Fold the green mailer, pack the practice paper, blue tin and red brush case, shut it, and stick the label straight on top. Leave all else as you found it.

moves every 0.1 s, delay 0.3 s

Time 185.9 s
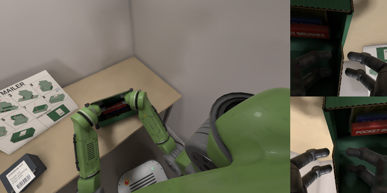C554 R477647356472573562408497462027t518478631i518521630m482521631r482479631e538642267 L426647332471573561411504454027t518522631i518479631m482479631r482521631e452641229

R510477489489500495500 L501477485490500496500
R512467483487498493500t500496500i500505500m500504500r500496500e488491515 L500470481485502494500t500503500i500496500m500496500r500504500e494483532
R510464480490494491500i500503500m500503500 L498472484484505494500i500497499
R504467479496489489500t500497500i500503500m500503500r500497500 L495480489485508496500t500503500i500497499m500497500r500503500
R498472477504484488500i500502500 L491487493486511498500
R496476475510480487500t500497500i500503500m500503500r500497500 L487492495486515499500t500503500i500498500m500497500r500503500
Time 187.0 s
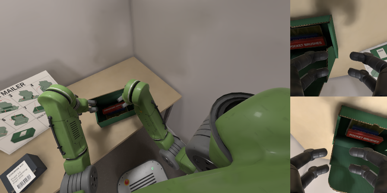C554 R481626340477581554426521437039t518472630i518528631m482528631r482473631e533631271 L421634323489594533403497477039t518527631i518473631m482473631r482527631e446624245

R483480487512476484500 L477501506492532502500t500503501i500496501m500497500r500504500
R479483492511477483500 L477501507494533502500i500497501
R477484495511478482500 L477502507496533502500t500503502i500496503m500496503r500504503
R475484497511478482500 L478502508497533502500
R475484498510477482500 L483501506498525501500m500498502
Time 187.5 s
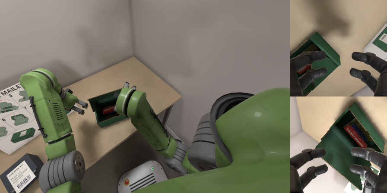C554 R475614330472574561468553421044t518470630i518530631m482530631r482470631e535626267 L409634325500599513405496530046t518531631i518469631m482469631r482531631e438607254

R475484499510477482500 L493500503499513501500
R481487499508482486500
R492493498505491494500e497493500
L501499499t500500501
R502499499
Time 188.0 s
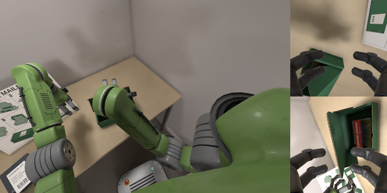C554 R462606328471572563521569431044t518470630i518530631m482530631r482470631e527618268 L400635328503600506429498571053t518534633i518465634m482465634r482535634e433599260

hold
hold
hold
L501500500
hold
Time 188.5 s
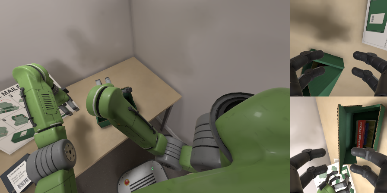C554 R459604328470571564530571436044t518470630i518530631m482530631r482470631e526617268 L400635328502600507430497571053t518534634i518465634m482465634r482535634e432600260

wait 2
Lt500502502i500499502m500498502r500501502
Lt500511508i500490508m500490508r500510508
Lt500522512i500476513m500476513r500524513
Lt500532511i500466511m500467511r500533511
Lt501525506i500471505m500471505r500529505
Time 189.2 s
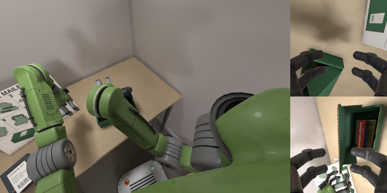C554 R459604328470571564530571436044t518470630i518530631m482530631r482470631e526617268 L400636328502600507429497571053t518534634i518465634m482465634r482535634e432600260

Lt501516501
Lt500508499r500506499
hold
hold
R490499508502500501500 L496504520503507498500t500493500i500504500m500504500r500496500e493493514
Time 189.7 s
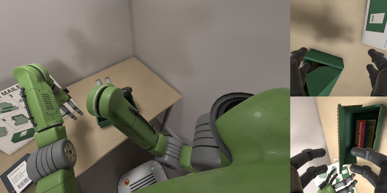C554 R459604328470571564530571436044t518470630i518530631m482530631r482470631e526617268 L400636328502600507429497571126t519569648i518427647m482427647r482573647e433600260

R479499517504500502500e490503505 L491509542506513497500t500491500i500510500m500510500r500491500e484491528
R472499522505501502500 L487512553507516496500t500489500i500512500m500512500r500488500
R473500521505501502500 L487512553508517496500t500491500i500511500m500511500r500489500
R483499512504500502500 L492513552508516496500t500493500i500511500m500511500r500489500
R495498503 L500514549508514497500t500495500i500512500m500511500r500489500
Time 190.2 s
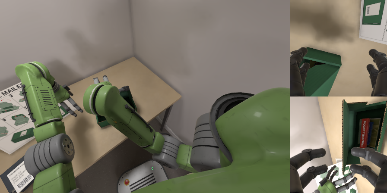C554 R455604332469568566529573438044t518470630i518530631m482530631r482470631e523616271 L398637337506599510436496577121t518568647i518430647m482430647r482570647e429597266

Re496506502 L517518540507509499500t500495500i500511500m500511500r500489500e494495517
L532523531505505500500t500494500i500511500m500511500r500489500
L541527526t500493500i500510500m500511500r500489500
L543526523t500492500i500505500m500504500r500496500
L542525517t500492500i500505500m500504500r500496500
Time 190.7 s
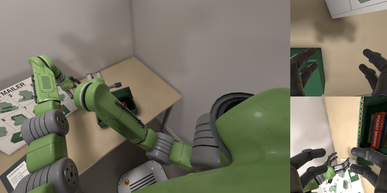C554 R448603337469565570527576441044t518470630i518530631m482530631r482470631e519617272 L397645362516597517457492590092t518556647i518449647m482448647r482552647e422591282

L538522511t500491500m500503500r500497500
L532517502t500498500i500510499m500511499r500490499
L523511495t500502500i500501500m500502500r500498500
L513505495t500498500
L505501497
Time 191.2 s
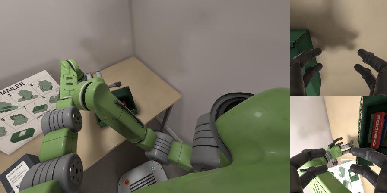C554 R447603337469564570527576441044t518470630i518530631m482530631r482470631e518617272 L417658373516597518459490591071t518545647i518458647m482457647r482543647e431596288

Lr500502500
Li500497500
hold
Li500497500
R501499498 L501499498
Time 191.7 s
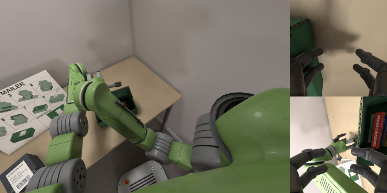C554 R447603337468564570527576441044t518470630i518530631m482530631r482470631e517617272 L424661372516597519459489591065t518541647i518461647m482460647r482540647e435600286

R501499497
L501499498
Li500497500
hold
hold
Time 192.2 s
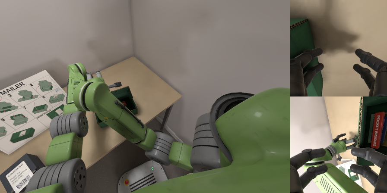C554 R448603337469564570527577441044t518470630i518530631m482530631r482470631e518617272 L424661372516597518459490591066t518541647i518460647m482460647r482541647e435600286

R499505504500499500500
R498511508500498501500
R500516504502499502500
R503518495504500502500
R504521491i500502501
R504523493502500500500i500505502m500505502 Li500497499
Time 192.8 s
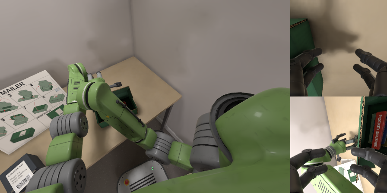C554 R447606339467564569527577442043t518470630i518529630m482529630r482470631e518618273 L424661372516597518459490591067t518541647i518459647m482460647r482541647e435600286

R503525495i500506503m500506503 Li500495499
R502527497i500508505m500508505 Lm500497500
R500528499i500509506m500509506 Li500491500
R498528502499500499500i500511507m500511507 Li500489500m500493500
R497526505498500498500m500510506 Li500487500m500492500
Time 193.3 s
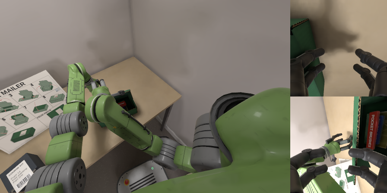C554 R449613335466561571526579444039t518470630i518525627m482525626r482470631e524624270 L423661373516597519459489591061t518541647i518465646m482463647r482541647e434600288

R497521506497500498500i500505503 Li500489500m500493500
R498519506497500498500m500502501 Li500490500m500494499
R498516506497500499500i500501500m500500501
R498510504i500499499m500498500
Ri500498499m500497499
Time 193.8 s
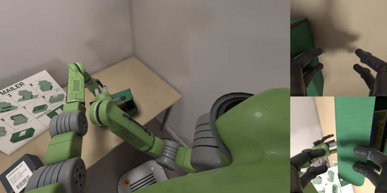C554 R449625335468566567529575440050t518470630i518535633m482536633r482470631e528627268 L423661372516597518459490591067t518541647i518459647m482458647r482541647e434599286

Ri500497499
Rm500497499
Ri500498499m500497500 Li500494499m500497500
Ri500498499
Rm500498500 Li500495499
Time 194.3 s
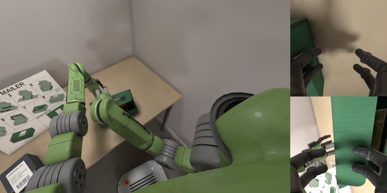C554 R448628336468568566529573438047t518470630i518533632m482533631r482470631e527628269 L423661372516597518459490591068t518541647i518458647m482458646r482541647e434600286

Ri500498500
R501502500498501499500i500499500m500498501
R502509500492500496500 Li500495500m500498501
R503516499487499493500
R505522498485499492500m500501501
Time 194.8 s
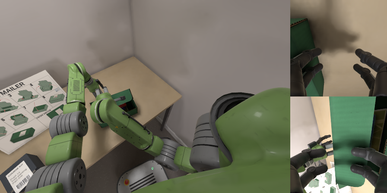C554 R448628336468568566529573438044t518470630i518530630m482530630r482470631e527628269 L423661372516597518459490591067t518541647i518458646m482458646r482541647e434600286

R506525497487499494500t500502500i500500501m500501501r500501499 Lm500499500
R506523498497500499500i500499501 Li500496500
R506520498506500503500t500504500i500497500m500499501r500503499
R506518498511500505500i500496499m500497500r500504499 Lm500501500
R505518497512500505500t500506498i500491497m500491498r500510497
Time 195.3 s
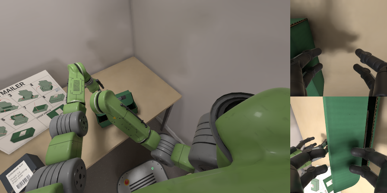C554 R450638335475583549537555425043t518470630i518529630m482528630r482470631e524625272 L424661372516597518459490591068t518541647i518458646m482457647r482541647e435600286

R504519496512500505500t500503499i500495499m500494499r500505499 Li500497501
R504520495511500505500i500497499 Li500497500
R504521494510500505500r500501500
R504519493
R504513493497500499500
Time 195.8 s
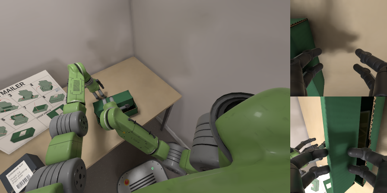C554 R452646334468571563532571437033t518475629i518524629m482525629r482476629e535633266 L423661372516597518459490591067t518541647i518458647m482458647r482541647e434600287

R503508494489501495500t500501500i500500501m500498499r500501500 Lm500500499
R503505495485501492500i500500501m500499500
R503505494483500492500t500501499i500501500m500501500r500501499
R503506493482500492500t500500499r500500499 Li500498500
R503507493482500492500i500500499m500501500 Li500499500
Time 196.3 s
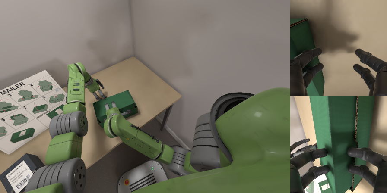C554 R454653330470573561532568435034t518473630i518524629m482524629r482474629e540635263 L423661372516597518459490591067t518541647i518458647m482459647r482541647e434600286

R503507493483500491500i500501500m500501500
R503509493483500491500t500499500i500502500m500502500r500498500 Li500501500
R504515492483500492500r500498501
R505519491484500493500
R503512494 Li500501500
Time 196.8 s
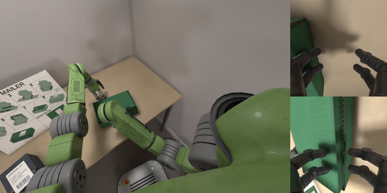C554 R456658326483592536541540418036t518473629i518525629m482526629r482474628e530630269 L424661372516597518459490591069t518541647i518457647m482459646r482541647e435600286

R501504497497500499500 Lm500500501
Li500501500
R501504498499500499500r500501501 Li500501500
Rt500501501
Rr500502501
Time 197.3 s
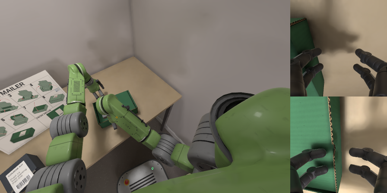C554 R457663324490598519543522413040t518471629i518526629m482527629r482471629e525627273 L424661372516597519459489591068t518541647i518458647m482459646r482541647e434600286

R502500499t500503501i500499500m500499500r500503501 L496493498500500501500i500501500
R504488502499498499500 L485474493500499503500
R508478508499495499500t500505502i500499502m500498502r500503502 L476458485499498505500t500496500i500504500m500504500r500496500
R514476518499489498500t500503500i500496500m500495500r500504500 L475456471499498506500t500495500i500505500m500505500r500495500
R520482525498485497500t500499500i500501501m500500501r500500501 L478464457499498507500t500492500i500508500m500508500r500492500
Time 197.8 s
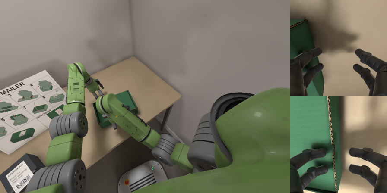C554 R457662323491598518544521412038t518472630i518526629m482527629r482472629e525627273 L422659371515597518459489591067t518541647i518459647m482459647r482541647e434600286

R522485529497483496500t500503500i500496500m500496500r500504500 L481471449498498507500t500498500i500502500m500502500r500498500
R523486530497483496500i500496501m500496501r500504501 L483475446498498506500t500492498i500512498m500512498r500488498
R522486530497483496500t500504500m500495500r500505500 L487481444498498506500t500496500i500503500m500503500r500497500
R522487529498483497500t500506500i500495500m500495500r500505500 L492486441497498506500t500495500i500505500m500505500r500495500
R522486529498482497500t500503500i500495500m500495500r500505500 L498492439497498506500t500496501i500504501m500504501r500496501
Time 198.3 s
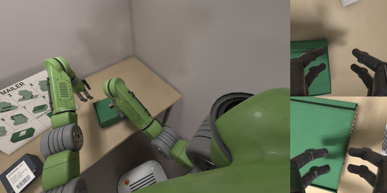C554 R466652335492599512564514424032t518475630i518524630m482524630r482476630e524619278 L410640353503598519457485589054t518535647i518465647m482465647r482535647e434600273

R523486528498482496500t500506500i500495500m500495500r500505500 L502497446497498506500t500495500m500505500e514512460
R523486528498483496500t500508500i500495500m500495500r500505500 L503500468t500497499i500503499m500503499r500497499e508511481
R523487529498483496500t500503500i500495500m500495500r500505500e499488512 L502500489t500488496i500516495m500517495r500484495e502503496
R522488531497483496500t500502500i500495500m500495500r500505500 Lt500499500i500502500m500501500r500499500
R519489527497485497500t500502500i500495500m500495500r500505500 Li500499501
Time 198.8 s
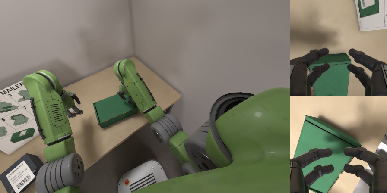C554 R477646351495600504585506448018t518483631i518517631m482517631r482483631e523609288 L408635324492598517455481587038t518527647i518473647m482473647r482527647e440605251

R511492515499491498500i500495500m500495500r500505500
Rt500504500i500495500m500495500r500505500
R501498497t500504500i500495500m500495500r500505500
Rt500504500i500495500m500495500r500505500
Rt500504500 L500500499 B500500501
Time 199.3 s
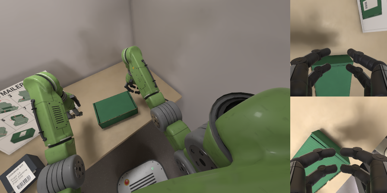C554 R486642362500600499595500469005t518488631i518510631m482510631r482490631e522600298 L408636323492599515455483588033t518525647i518476646m482476646r482525647e441606248

Rt500505500 B499502508
Rt500502498i500496498m500495497r500505497 B498506521
Rt500502498i500495497m500494497r500506497 B498510534
R498498497500500500500 B497513546
Re501494499 B495515557
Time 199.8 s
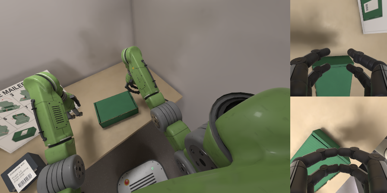C554 R486641362500600500595500469000t518493632i518506632m482506632r482493632e522601298 L408636323492599515455483588034t518525647i518475646m482475647r482525647e440606249

Ri500496498 B494518566
Rm500495497r500505497 B494520572
B494521576
Rm500496497r500504497 B493521579
Ri500497498 B493521579
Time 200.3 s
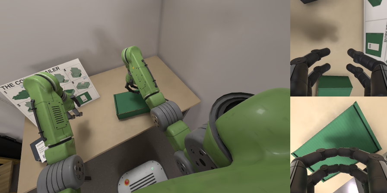C554 R486641362500600500595500469000t518492631i518505631m482506632r482494631e525600298 L408636323492599515455483588034t518525647i518475646m482475647r482525647e442606251

B494520575
B495519570
Rm500497498 B495517562
Rt500501499r500503498 B496514552
B497511542
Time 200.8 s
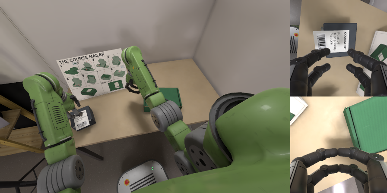C554 R486641363500600500595500469000t518492631i518505631m482506631r482494631e526600298 L408636323492599515455483588034t518525647i518475646m482475647r482525647e443606251

B498508529
B498504516
hold
Rm500497498
hold
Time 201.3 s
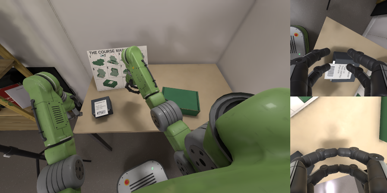C554 R486641363500600500595500469000t518492631i518505631m482506631r482494631e524600298 L408636323493599515455483588034t518525647i518475646m482475647r482525647e442606250

Ri500498498
Rm500498498r500502498
hold
hold
hold
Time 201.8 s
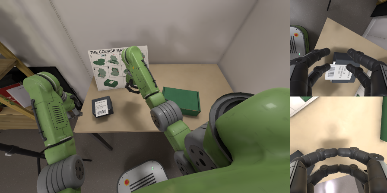C554 R486641363500600500595500469000t518492631i518505630m482506631r482494631e522600298 L408636323492599515455483588034t518525647i518475646m482475647r482525647e440606249

hold
L519505497506506502500
L537510495512511504500
L546512493515514505500
L546510493516514505500
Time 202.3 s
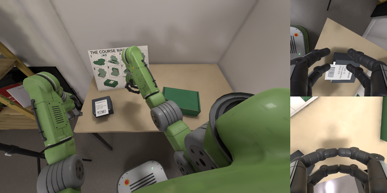C554 R486641363500600500595500469000t518492631i518505630m482506630r482494630e522600298 L408636323492598516456482588034t518525647i518475646m482475647r482525647e441606249

L545511493516514504500
L542511495514513503500
L526507497509509502500
hold
L501500499
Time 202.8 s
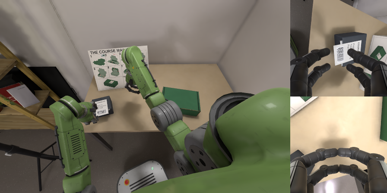C554 R486641363500600500595500469000t518492631i518505630m482506630r482494630e522600298 L432642322491589544481455587034t518525647i518475646m482475647r482525647e451622230

hold
L500502500
L499514507
L498526513
L498528515
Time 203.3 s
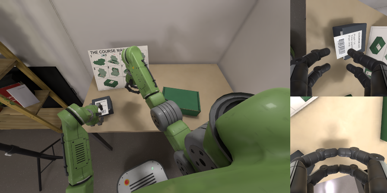C554 R486641363500600500595500469000t518492631i518505630m482506630r482494630e522600298 L436644321492587549487450586034t518525647i518475646m482475647r482525647e453626223

L498525513
L498521511501499500500
L498516508t500497500i500502500m500503500r500497500
L500508504i500503499m500503499r500496499
Re500499501 L500501501t500492498i500511497m500512497r500488497e499506504
